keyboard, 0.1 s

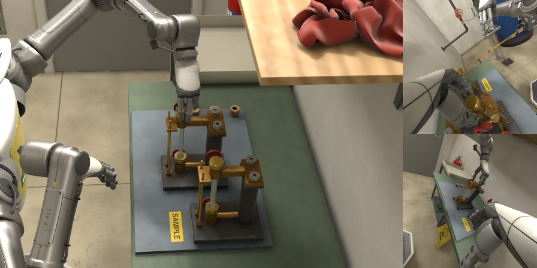R -221 1174 1031, 0 100 0, 70 0 71, 104, tips 9 -10 133, 25 112 135, 7 113 135, -11 113 131. L 7 1193 1372, 0 100 2, -19 -2 98, 44, tips 14 -20 134, 26 -80 135, 7 -81 136, -11 -43 71. Base. Camera 1472, 3 68 73, 100 -5 0

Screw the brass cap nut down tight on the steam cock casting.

L> a1 q11 x1
